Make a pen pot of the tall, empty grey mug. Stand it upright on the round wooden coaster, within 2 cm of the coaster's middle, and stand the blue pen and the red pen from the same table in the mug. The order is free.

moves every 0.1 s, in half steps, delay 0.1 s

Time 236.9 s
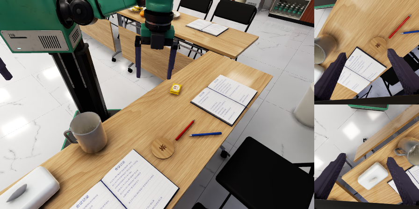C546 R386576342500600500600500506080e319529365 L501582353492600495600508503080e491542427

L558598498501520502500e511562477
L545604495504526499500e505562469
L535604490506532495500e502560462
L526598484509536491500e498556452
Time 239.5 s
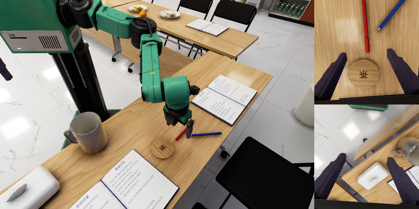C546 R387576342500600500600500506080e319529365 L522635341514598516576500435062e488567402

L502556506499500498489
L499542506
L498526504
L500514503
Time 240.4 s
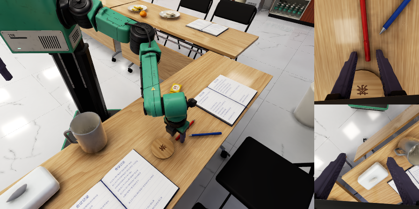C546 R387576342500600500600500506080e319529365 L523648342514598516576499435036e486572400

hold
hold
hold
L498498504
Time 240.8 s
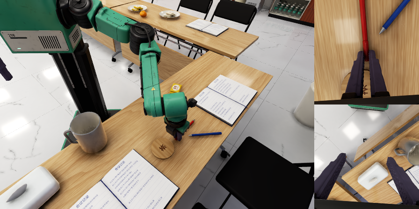C546 R387576342500600500600500506080e319529365 L523648342514598516576500435009e486572400

hold
hold
hold
L491462501498502504500
L480424500495502506500
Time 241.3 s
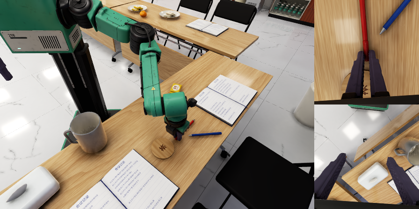C546 R387576342500600500600500506080e319529365 L523647342514598516576500435009e487571402

L457408499491502514500
L433410496487504519500
L421412493483506524500
L418412492483506527500
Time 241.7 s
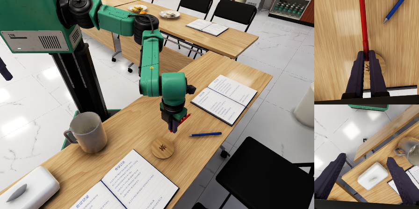C546 R387576342500600500600500506080e319529365 L513629341504600507574502432009e491564411

L417414493481506528500
L415414492481506528500
L415412492480506527500
L414414493480506527500
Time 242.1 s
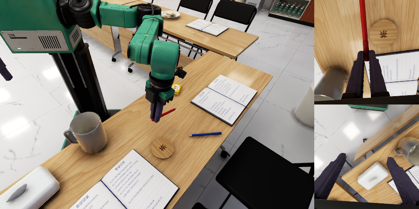C546 R387576342500600500600500506080e319529365 L495611339485599493570506429009e493558418

L408418492477508529500
L404422490475508530500
L404432490475506530500
L403442491475506530500
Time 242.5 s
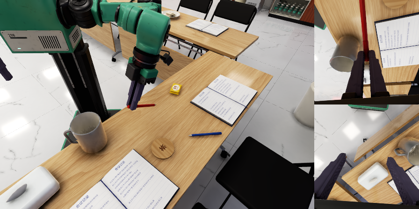C546 R387576342500600500600500506080e319529365 L479596337468592480565506425009e493555423

L401452492475508530500
L403460491472508530500e501498526
L403470491472506530500
L403476491472504530500
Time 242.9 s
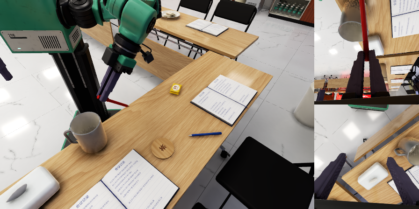C546 R387576342500600500600500506080e319529365 L458586335448579466560505420009e493553429

L405482492473504527500
L417486493474504526500
L449492497483502517500
L480496500
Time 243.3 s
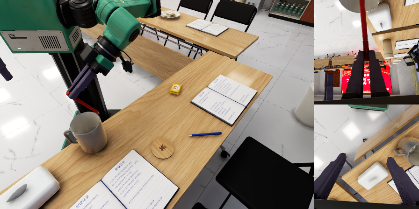C546 R386576342500600500600500506080e319529365 L438583333432557454556501417009e492553434

hold
hold
hold
hold
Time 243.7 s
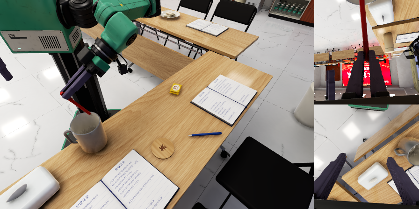C546 R387576342500600500600500506080e319529365 L437583333431556453557500418009e492553434

L497532502
L497566502
L498584501
L500588500
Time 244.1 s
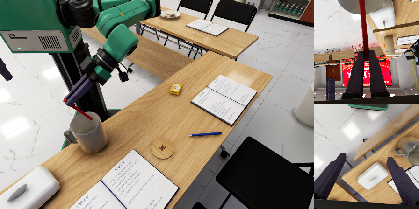C546 R387576342500600500600500506080e319529365 L436594333431555453556500417009e492553434

L498588501500500497500
L498586501
L498572501
L500556503
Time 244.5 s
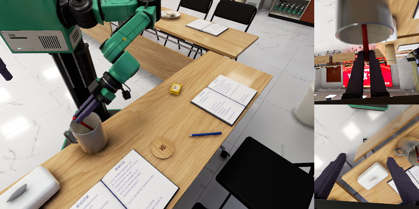C546 R387576342500600500600500506080e319529365 L436613333431556454556500417009e493555429

L500534503
L498516501499498498515
L498506504
L498500504500500500500
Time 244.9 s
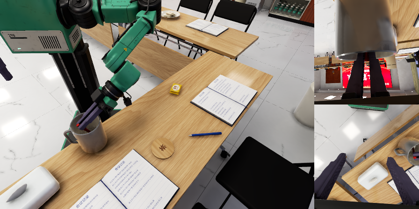C546 R387576342500600500600500506080e319529365 L437618333432556453557500418020e493556428

hold
hold
hold
hold
L509462509
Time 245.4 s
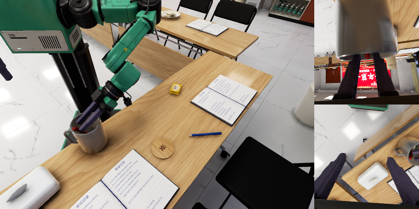C546 R387576342500600500600500506080e319529365 L437618333432556453557500418024e493556428

L524432517500500497500
L552440522502502486500
L574466521505506477513
L587496514508506470500
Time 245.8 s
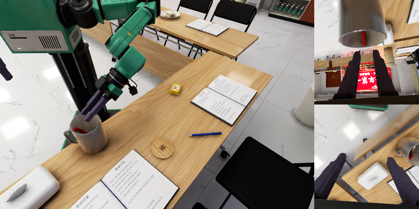C546 R386576342500600500600500506080e319529365 L445607336436561454556497417024e492552434

L590520509509508464500
L589530507509508461500
L587530509509508461500
L589530510510510463500
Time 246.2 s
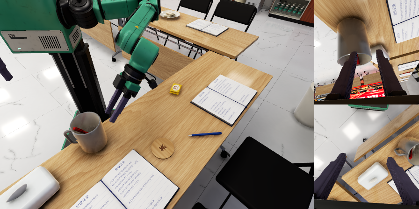C546 R387576342500600500600500506080e319529365 L464611338451579462549489414037e492551435

L589530510510510463500
L589530510512510462500
L590528509513510463500
L590528509513510463500
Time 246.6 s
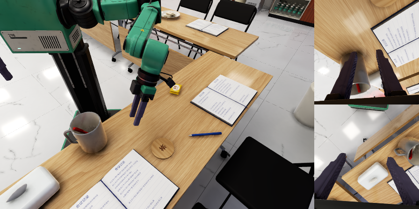C546 R387576342500600500600500506080e319529365 L486619340474593474537484409037e493553430

L589528510513510463500
L590526512514510465500
L591526511514512465500
L590524509516512464500
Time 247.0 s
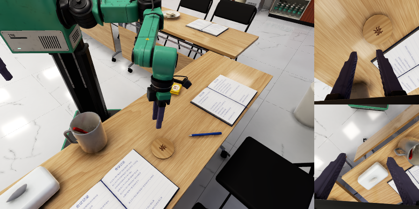C546 R387576342500600500600500506080e319529365 L506625342497599485526486404037e493557424

L589524510516512464500
L589524510517512466500
L590524512517512466500
L589522510518512467500
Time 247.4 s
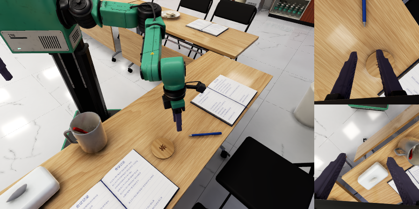C546 R387576342500600500600500506080e319529365 L526630344520598497515494401037e493562417

L580518509518510470500e492522461
L546512506510506480500
L516502501
hold
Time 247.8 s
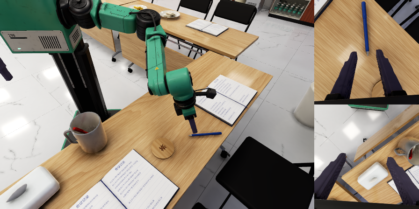C546 R387576342500600500600500506080e319529365 L537633345534594504510500400037e492565413

hold
L502528503
L510558503
L510562503
